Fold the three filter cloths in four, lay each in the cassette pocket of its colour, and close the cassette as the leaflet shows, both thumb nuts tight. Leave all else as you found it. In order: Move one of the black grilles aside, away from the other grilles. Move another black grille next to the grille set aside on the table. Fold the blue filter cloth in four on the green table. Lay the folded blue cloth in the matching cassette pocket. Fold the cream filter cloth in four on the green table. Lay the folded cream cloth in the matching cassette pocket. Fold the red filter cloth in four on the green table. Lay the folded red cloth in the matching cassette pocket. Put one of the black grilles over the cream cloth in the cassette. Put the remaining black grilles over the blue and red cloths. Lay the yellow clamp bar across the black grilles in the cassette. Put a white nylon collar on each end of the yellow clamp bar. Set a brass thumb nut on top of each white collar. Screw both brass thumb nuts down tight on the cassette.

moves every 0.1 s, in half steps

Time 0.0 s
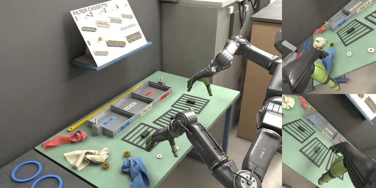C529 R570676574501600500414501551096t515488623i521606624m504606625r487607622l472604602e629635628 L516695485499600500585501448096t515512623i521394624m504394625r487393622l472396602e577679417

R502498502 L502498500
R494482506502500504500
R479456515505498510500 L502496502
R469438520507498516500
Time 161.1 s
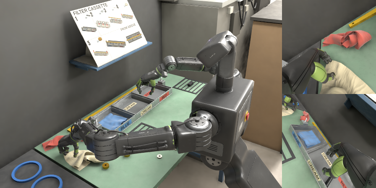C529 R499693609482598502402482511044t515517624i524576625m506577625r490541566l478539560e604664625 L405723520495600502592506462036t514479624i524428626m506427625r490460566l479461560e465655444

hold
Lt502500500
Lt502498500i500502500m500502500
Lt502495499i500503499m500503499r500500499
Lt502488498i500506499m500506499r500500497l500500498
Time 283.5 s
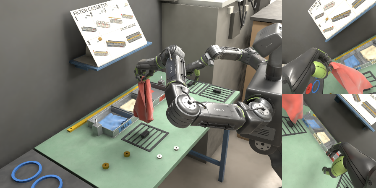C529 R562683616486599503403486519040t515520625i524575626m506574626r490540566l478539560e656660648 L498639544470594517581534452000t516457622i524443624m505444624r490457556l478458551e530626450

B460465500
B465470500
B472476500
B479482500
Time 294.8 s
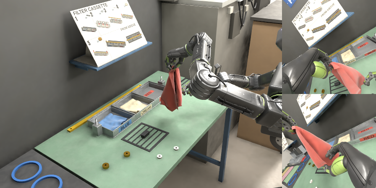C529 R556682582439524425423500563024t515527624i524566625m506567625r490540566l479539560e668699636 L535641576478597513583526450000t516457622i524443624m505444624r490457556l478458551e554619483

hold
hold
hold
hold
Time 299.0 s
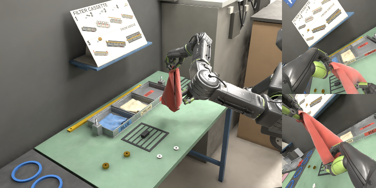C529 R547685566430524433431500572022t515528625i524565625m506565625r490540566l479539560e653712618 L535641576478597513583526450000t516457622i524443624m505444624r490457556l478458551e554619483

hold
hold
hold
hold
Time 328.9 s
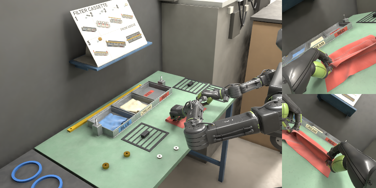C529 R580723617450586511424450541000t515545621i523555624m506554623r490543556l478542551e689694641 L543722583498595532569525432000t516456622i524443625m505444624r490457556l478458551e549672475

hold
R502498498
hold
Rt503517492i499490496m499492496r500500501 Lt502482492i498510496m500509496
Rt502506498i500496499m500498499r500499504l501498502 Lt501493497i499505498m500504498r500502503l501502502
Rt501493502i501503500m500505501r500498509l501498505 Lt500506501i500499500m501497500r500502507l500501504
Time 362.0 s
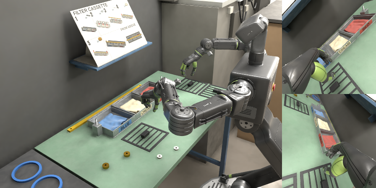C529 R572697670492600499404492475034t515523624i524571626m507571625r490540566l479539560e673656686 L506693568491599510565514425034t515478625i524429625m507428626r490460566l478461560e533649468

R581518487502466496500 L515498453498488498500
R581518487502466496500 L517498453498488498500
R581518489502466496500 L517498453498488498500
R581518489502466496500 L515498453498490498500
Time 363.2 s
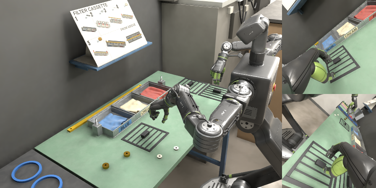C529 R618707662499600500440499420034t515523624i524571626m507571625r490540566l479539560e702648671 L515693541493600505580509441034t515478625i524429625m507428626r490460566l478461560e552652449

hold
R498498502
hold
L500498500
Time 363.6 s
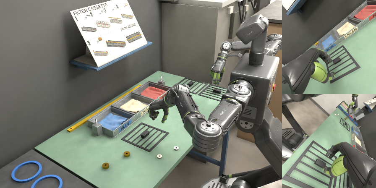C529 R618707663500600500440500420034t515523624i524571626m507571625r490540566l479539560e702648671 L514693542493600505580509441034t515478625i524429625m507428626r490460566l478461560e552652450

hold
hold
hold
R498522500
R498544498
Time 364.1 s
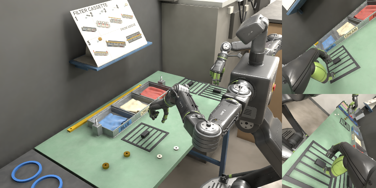C529 R618709663500600500440500420034t515523624i524571626m507571625r490540566l479539560e702649672 L514693542493600505580509441034t515478625i524429625m507428626r490460566l478461560e551652450

R498554498
R498550500
R498536500
R498524500
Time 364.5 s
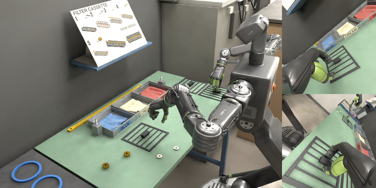C529 R617720663500600500440500420034t515523624i524571626m507571625r490540566l479539560e699649673 L514693542493600505580509441034t515478625i524429625m507428626r490460566l478461560e551652450

R500518500
R500516500
hold
hold
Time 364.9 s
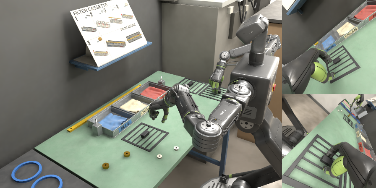C529 R617723663500600500440500420034t515523624i524571626m507571625r490540566l479539560e698650674 L514693542493600505580509441034t515478625i524429625m507428626r490460566l478461560e551652450

hold
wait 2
R496500500
hold
hold
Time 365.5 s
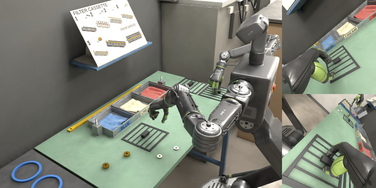C529 R617723663500600500440500420034t515523624i524571626m507571625r490540566l479539560e698650674 L514693542493600505580509441034t515478625i524429625m507428626r490460566l478461560e551652450

hold
Rt500503500i500498500m500498500
Rt501507499i499496499m500496499r500501498l500500498
Rt500502500i500498500m500499500r500501500l500500499
Rt500505499i500496499m500497499r500500499l500501499
Rt500499500i501500500m499500500r500500501l500500501
Rt500504500i500498500m500497500r500500499l500500499
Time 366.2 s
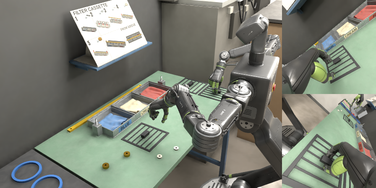C529 R617723663500600500440500420025t515528623i524567625m506568625r490540565l479539559e698650674 L514693542493600505580509441034t515478625i524429625m507428626r490460566l478461560e551652450

Rt500498500i500501500m500500501r500500501l500500501
Rt500503500i499498500m500498500r500500499l500500499
Rt500499500i499500500m500500501r500500501l500500501
Rt500504500i500498500m500498499r500500499l500500499
Rt500500501i500498500m500498500r500500501l500500501
Rt500502500i500499500m500498499
Rt500506498i500498499m500497499r500500498l501501498
Ri500498499m500497499
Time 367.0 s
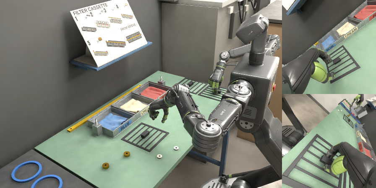C529 R617723663500600500440500420019t515531624i523565625m506565625r490540564l479540558e698650674 L514693542493600505580509441034t515478625i524429625m507428626r490460566l478461560e551652450

Rt500506498i500497499m500496499r500500497
Rt500505499r500500497l500500498
Rl500500498
Rr500500497l500500498
Rr500500497l500501498
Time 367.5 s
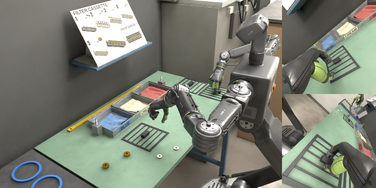C529 R617723663500600500440500420019t515531624i524565625m506564625r490540561l479540555e698650674 L514693542493600505580509441034t515478625i524429625m507428626r490460566l478461560e551652450

hold
Rr500501497l500501498
hold
hold
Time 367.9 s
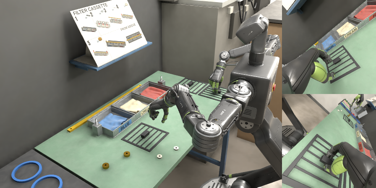C529 R617723663500600500440500420019t515531624i524565625m506564625r490541557l478541553e698650674 L514693542493600505580509441034t515478625i524429625m507428626r490460566l478461560e551652450

R500492500r499501499l500501498
R500486500
R500484498
R496482498r500501499
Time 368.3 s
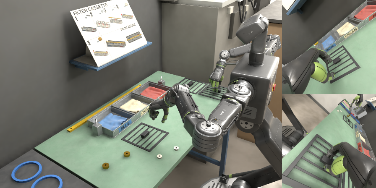C529 R617721663500600500440500420019t515531624i524565625m506564625r490542556l478542551e699650674 L514693542493600505580509441034t515478625i524429625m507428626r490460566l478461560e551652450

R484466495
R467450492
R461444489 L498500500
R461446489
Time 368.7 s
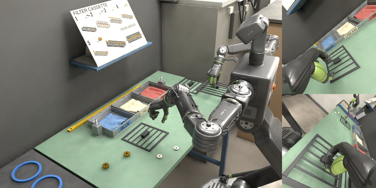C529 R611712661500600500440500420019t515531624i524565625m506564625r490543556l478542551e696651676 L514693542493600505580509441034t515478625i524429625m507428626r490460566l478461560e551652450

R478466493
R492488499
hold
hold
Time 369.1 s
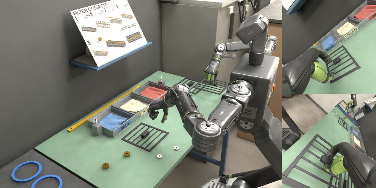C529 R608708660500600500440500420019t515531624i524565625m506564625r490543556l478542551e694652677 L514693542493600505580509441034t515478625i524429625m507428626r490460566l478461560e551652450

hold
hold
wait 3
R471496484
R440494466
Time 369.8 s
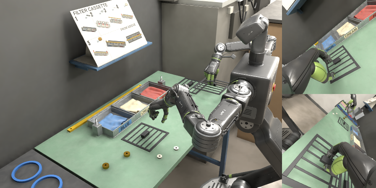C529 R606708659500600500440500420019t515531624i524564624m506564625r490543556l478542551e692652678 L515693542493600505580509441034t515478625i524429625m507428626r490460566l478461560e551652450

R423492459
R423490461
R425488461e422516525
R427490461502500502500e421510521
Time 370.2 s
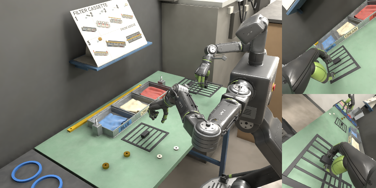C529 R589706651500600500440500420019t515531624i524564624m506564625r490543556l478542551e675657685 L514693542493600505580509441034t515478625i524429625m507428626r490460566l478461560e551652450

R429490461
R429490461500500502500
R429490461
R429490461
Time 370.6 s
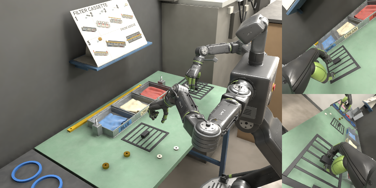C529 R573705642500600501440500420019t515531624i524564624m506564625r490543556l478542551e657660688 L514693542493600505580509441034t515478625i524429625m507428626r490460566l478461560e551652450

R429490461500498502500
R429490463
R429490463e419498487
R429490463502500502500e421496483
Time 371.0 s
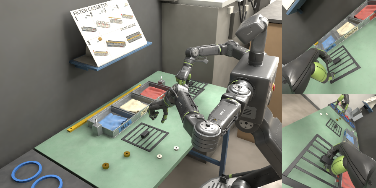C529 R557703634499600501441500419019t515531624i524564624m506564625r490543556l478542551e638661686 L514693542493600505580509441034t515478625i524429625m507428626r490460566l478461560e551652450

R426496465e418498477
R422502469t501506499m500496499e422504473
R420504471e422504467
R420504471e425504463
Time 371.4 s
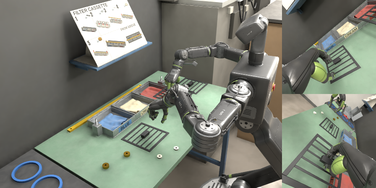C529 R540704627499600501441501419019t516531624i524565625m507564625r490543556l478542551e620661680 L514693542493600505580508441034t515478625i524429625m507428626r490460566l478461560e551652450

R422504471e427502459
R422504473e429498455
R422504473
R420504473
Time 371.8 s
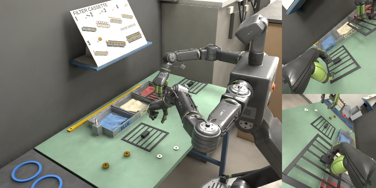C529 R522705621499600502441501419019t516531624i524565625m507564625r490543556l478542551e604661670 L514693542493600505580509441034t515478625i524429625m507428626r490460566l478461560e551652450

R420504473
R422504473
R422504471
R426502475
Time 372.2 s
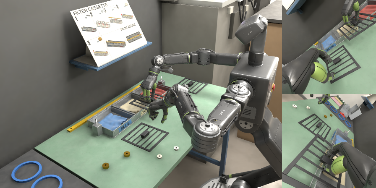C529 R504707615499600501441501419019t516531624i524565625m507564625r490543556l478542551e589662654 L514693542493600505580508441034t515478625i524429625m507428626r490460566l478461560e551652450

R455500485
hold
hold
hold
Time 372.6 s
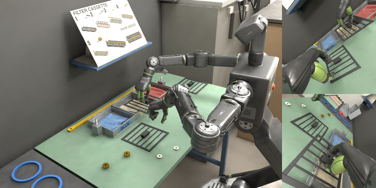C529 R498707613499600502441501419019t516531624i524565625m507564625r490543556l478542551e584661647 L514693542493600505580509441034t515478625i524429625m507428626r490460566l478461560e551652450

Rt500507498i500497500m499495498
hold
hold
R504496500
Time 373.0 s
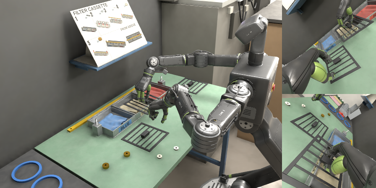C529 R498707613499600502441501419018t516531624i524564625m506564625r490543556l478542551e584661647 L514693542493600505580509441034t515478625i524429625m507428626r490460566l478461560e551652450

hold
hold
hold
hold
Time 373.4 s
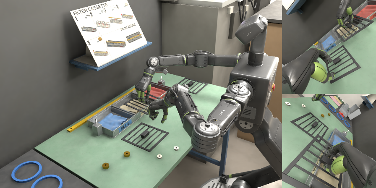C529 R498707613499600502441500419018t516531624i524564625m506564625r490543556l478542551e584661647 L514693542493600505580509441034t515478625i524429625m507428626r490460566l478461560e551652450

B504500500
B515500500
B528500500
B538500500
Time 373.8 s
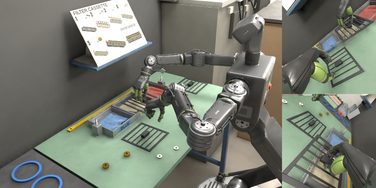C529 R492707617498600502441500419018t516531624i524564625m506564625r490543556l478542551e579661650 L508692545492600505580509441034t515478625i524429625m507428626r490460566l478461560e546652453

B541500501
B536500501
B524500500
hold
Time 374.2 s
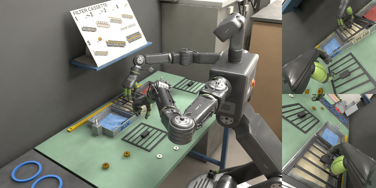C529 R478708625499600501441501419018t516531624i524564625m506564625r490543556l478542551e566661658 L494694553494600504581508441034t515478625i524429625m507428626r490460566l478461560e533652460

R516488493500500502500
Rt499507498i499496499
hold
hold
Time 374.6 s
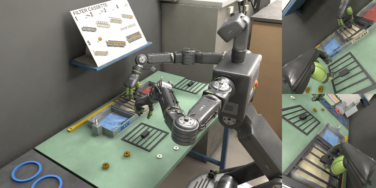C529 R481707623498600502441500419018t515530624i523564625m506564625r490543556l478542551e567661658 L497693552493600505581509441034t515478625i524429625m507428626r490460566l478461560e534652460

hold
hold
hold
hold
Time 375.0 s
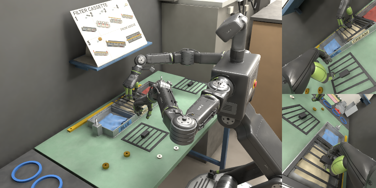C529 R480707623499600501441500419018t515530624i523564625m506563625r490543556l478542551e566661658 L496693552493600505581508441034t515478625i524429625m507428626r490460566l478461560e533652460

hold
R502504502
R502510502
R502512504
